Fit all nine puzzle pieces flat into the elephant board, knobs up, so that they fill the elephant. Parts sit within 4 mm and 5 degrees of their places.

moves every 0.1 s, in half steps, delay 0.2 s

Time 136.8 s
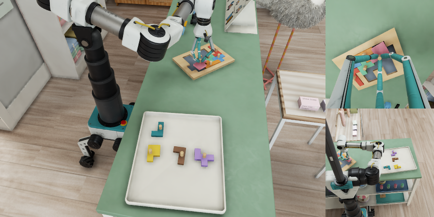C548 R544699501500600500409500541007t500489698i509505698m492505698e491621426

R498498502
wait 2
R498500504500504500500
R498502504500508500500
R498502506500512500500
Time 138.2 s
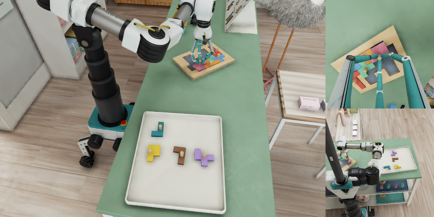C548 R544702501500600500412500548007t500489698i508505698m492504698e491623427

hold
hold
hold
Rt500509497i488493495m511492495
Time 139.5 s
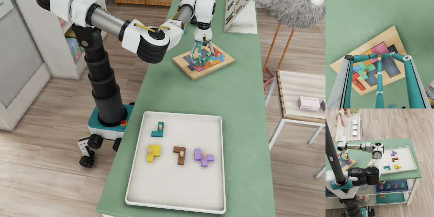C548 R544703501500600500412500548017t500484698i513507698m487507698e491624427

R491434485i502501501
R478418463
R459422423500502500500
R441438388
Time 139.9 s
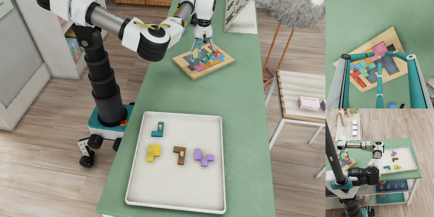C548 R544699500500600500412500548036t500475699i521512699m479512699e491621425

R428460361500504500500
R421478349498504500500
R419488345498506502500
R417494345498506502500
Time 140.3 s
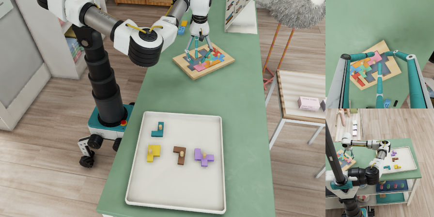C548 R537688486501600500413500549037t500475699i522512700m479512699e484616410

R417496347500506502500e375476382
R417498347500506502500
R419498345
R419498345500504502500
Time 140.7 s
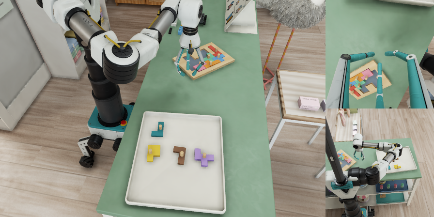C548 R525687462501600500414501551037t500475699i522512700m479512699e467614390

R419500345498504502500
R417504347498506500500
R417510347498506500500
R419516349500506500500
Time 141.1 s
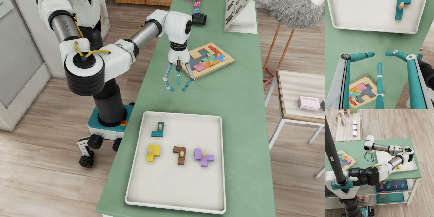C548 R513687437500600500415500553037t500475699i522512700m479512699e445609375

R426530361
R437540378500504500500
R453548413
R469546444
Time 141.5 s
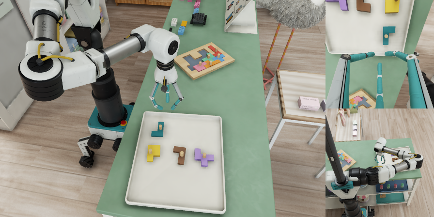C548 R501690414500600500417500556037t500475699i522512700m479512699e422604368

R484534473
R493520490
R498508498498500500500
hold
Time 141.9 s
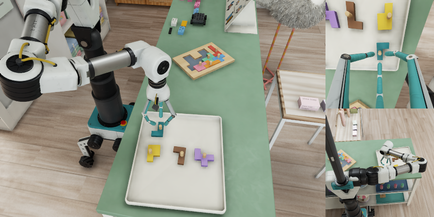C548 R495697402500600500418500557037t500475699i522512700m479512699e413603367

hold
hold
R500510502t500501501i497499500m502499501
R502520500t500507501i492496500m507496501
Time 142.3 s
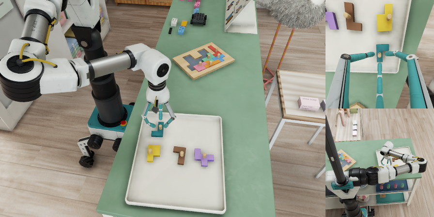C548 R495699401500600500418500557037t500475699i522512700m479512699e413603367

R502530500t500511500i489494500m510494500
R500530500t500508500i495497500m506497500
Rt500507498i492495497m509495497
Rt500502500i498499500m502499500
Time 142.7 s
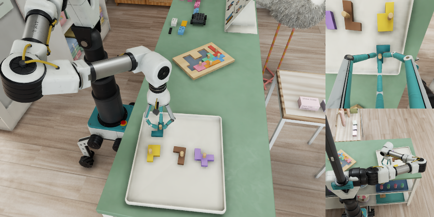C548 R495702401500600500418500557019t500484700i513508700m486508700e414604367

Rt500504499i495497499m505497498
Rt500510497i487492495m513492495
Rt500518493i477487489m523487489
Rt500520492i476486488m524486488
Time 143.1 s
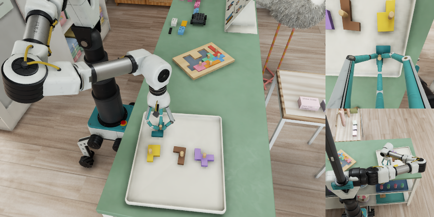C548 R495704401500600500418500557011t500488699i510506699m490506699e414605367

R500490504t500519492
R500480504
R500462502
R498446502i477485488
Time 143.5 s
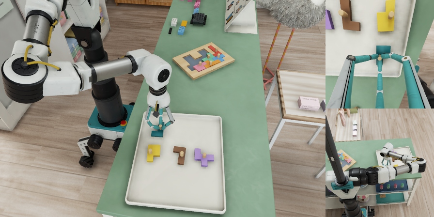C548 R495704401500600500418500557007t500490698i508505698m492505698e414605367

R498440502
R498442502
R498458502
hold
